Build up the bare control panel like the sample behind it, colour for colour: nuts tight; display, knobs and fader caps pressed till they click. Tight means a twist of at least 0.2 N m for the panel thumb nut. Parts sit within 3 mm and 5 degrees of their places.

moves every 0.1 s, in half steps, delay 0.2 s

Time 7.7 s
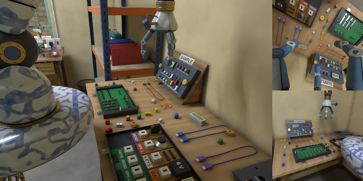C526 R522542412499600500472500596101t500438647i549528647m451528647e457445377

R467560587502504499500t500508500i490494500m510494500
R467558587t500508500i490494500m510494500
R465558588502502499500t500509500i489494500m511494500
R467560587502504499500t500512500i489494500m511494500e504538564
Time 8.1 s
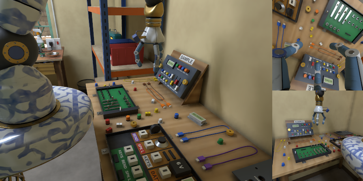C526 R515555431500600500475500597076t500448647i537522647m463522647e461450387

R467560587t500512499i489493499m511493499
R467558587500504500500t500513499i489494499m511494499
R466558585t500513500i495497500m505497500
R466560585503504501500t500512500i496498500m504498500
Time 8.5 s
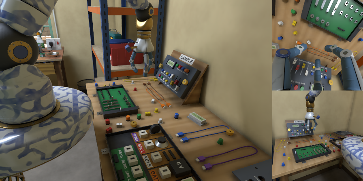C526 R507568450500600500477500597048t500461647i525514647m475514647e462459401

R467562583t500508500i499500500m501500500
R473566571502504499500t500510496i484491493m516491493
R481566555t500502500i499499500m501499500
R489556529502504499500t500504499i495497498m505497498
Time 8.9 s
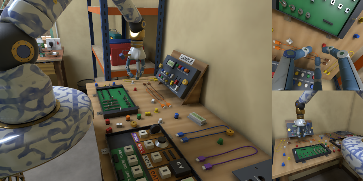C526 R500582469499600499480500598029t500476647i519511647m481511647e463472415

R497540508t500516493i483490489m517490489
R502520499t500499501i503501501m497501501
R502506499t500495503i509505504m491505504
hold
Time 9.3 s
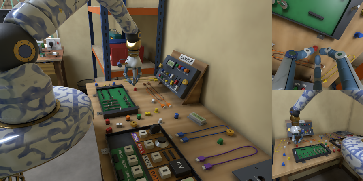C526 R497594477500600500483500598007t500485644i508505642m491505642e463482422

hold
hold
hold
R508512499
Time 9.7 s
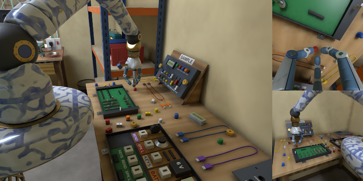C526 R497595477500600500483500598023t500480647i517509646m483509646e463482422

R515524500
R513530501
R506530499t500503500i498499500m502499500
R502518499t500505500i496498500m504498500
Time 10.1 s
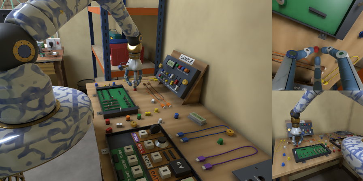C526 R499597477500600500482500598024t500480647i517510646m483510646e465484423

Rt500505500
Rt500505500i496498500m504498500
Rt500504500i496498500m504498500
Rt500503498i496498498m504498498
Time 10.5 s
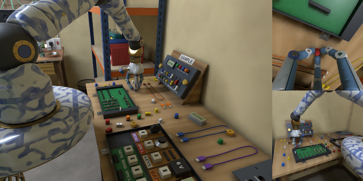C526 R500602477500600500482500598017t500484647i514508646m485508646e466487424

Rt500506496i492495495m508495495
Rt500510494i487492492m513493492
R500496500m512493493
R500480500t500509496
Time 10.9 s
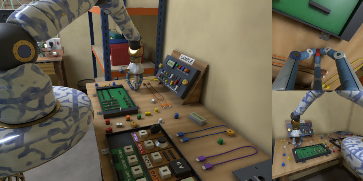C526 R500602477500600500482500598011t500487646i512507646m488507646e466487424

R497460497
R474444490
R445440485e455438483
R413460477
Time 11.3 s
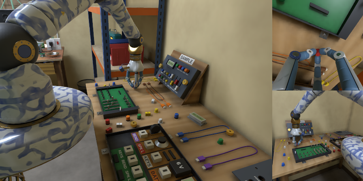C526 R500597477500600500483500598010t500488646i512506646m489506645e465484423

R390486470
R381498468
R381500468
R385500468
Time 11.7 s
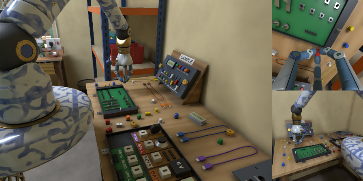C526 R482589472500600501483499598010t500488646i512506646m489506645e454471419

R397504471
R430514481
R462522489
R485516496
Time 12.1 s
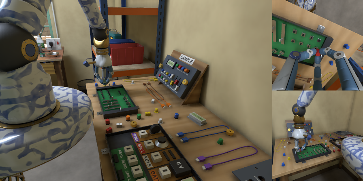C526 R457589465501600501483500598010t500488646i512506646m489506645e441463416

hold
hold
hold
R513508499
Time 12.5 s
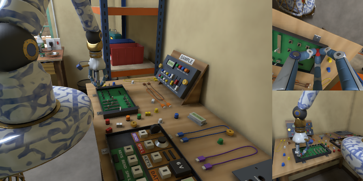C526 R452592464500600500483500598010t500488646i512506646m489506645e439464417

R521516497
R516518497
R505516498
R500514500
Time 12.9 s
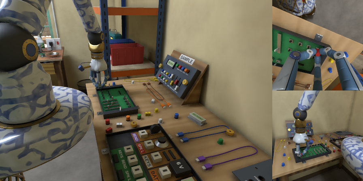C526 R455594463500600500483500598010t500488646i512506646m489506645e440465418

R500510500
R500506500
hold
hold
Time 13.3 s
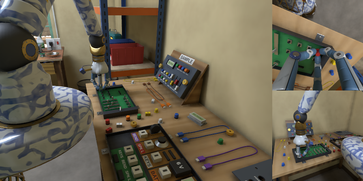C526 R455597463500600500483500598010t500488646i512506646m489506645e441467420

Rt500507497i491495495m508495496
Rt500502499i497498499m503498499
Rt500499500i501500500m499500500
Rt500499500i501501500m499501500
Rt500498500i501501500m499501500
Rt500498500i502501500m498501500
hold
Rt500498500
R500496500t500497500i502501500m498501500
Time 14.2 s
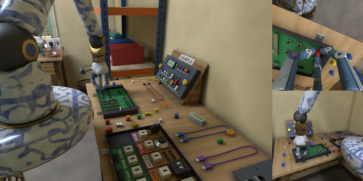C526 R455598463500600500483500598016t500484646i514508646m486508646e441467420

R500476500t500497500i502502500m498502500
R496458511m498502501
R477458547500502500500m498501501
R458472587t500499501e463522525
R447490607498502501500e461546544
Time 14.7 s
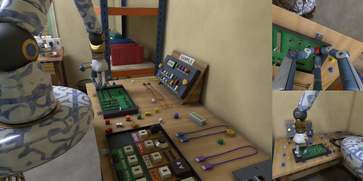C526 R455593464500600500483500598021t500481646i516509646m484509646e441465418

R448504604
R467524569502502499500
R486538533
R496526511503502501500
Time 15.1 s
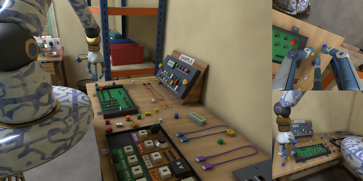C526 R445590485500600499484501599023t500480647i517510646m483510647e433473426

hold
hold
hold
R500514500
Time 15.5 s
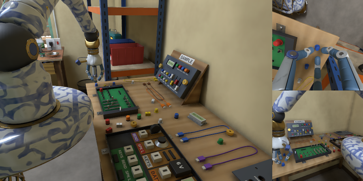C526 R443595490500600500485500599023t500480647i517510646m483510647e432479429

R503526501
R503530501
R501526502t500504500i499499501m503499500
R500516500t500506500i497498501m505498500
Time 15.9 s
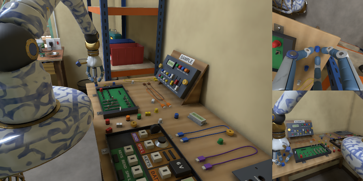C526 R443598490500600500485500599023t500480647i517510646m483510647e433481430

R500506500t500506500m505497500
Rt500505500i495497500m505497500
Rt500503499i496498499m503498499
Rt500506497i492495496m507495496
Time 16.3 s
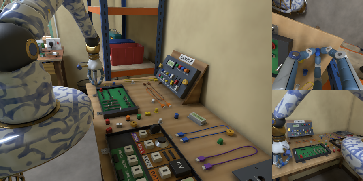C526 R443602490500600500485500599016t500485647i515509647m487508647e433483432

R500496500t500510494i487493492m512493492
R500482500t500510494i487492492m513493492
R503464497t500510495
R512446484
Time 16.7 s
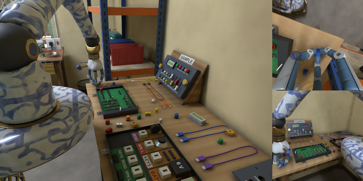C526 R443602490500600500485500599010t500488646i513507647m489506646e433483432

R528438465i487493492m512493493
R551456442
R567484424498498501500
R570500421
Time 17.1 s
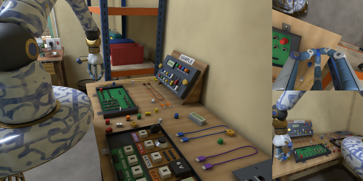C526 R446591486500600500485500599009t500488646i512507646m489506646e434474426

R560504429499498498500
R542514453
R523522474
R509516490
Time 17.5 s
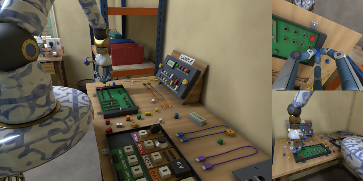C526 R460590470500600501484499599009t500488646i512507646m489506646e443466418

hold
hold
hold
R502508499
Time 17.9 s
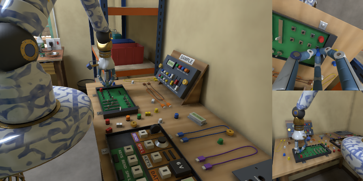C526 R463593466500600500484500599009t500488646i512507646m489506646e445467418

R503516497
R503518497
R501516497
R500514500
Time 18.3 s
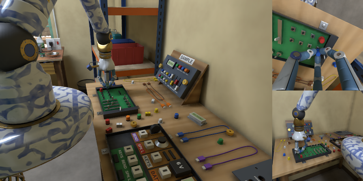C526 R463594466500600500484500599009t500488646i512507646m489506646e445468419

R500510500
R500506500
hold
Ri487494493
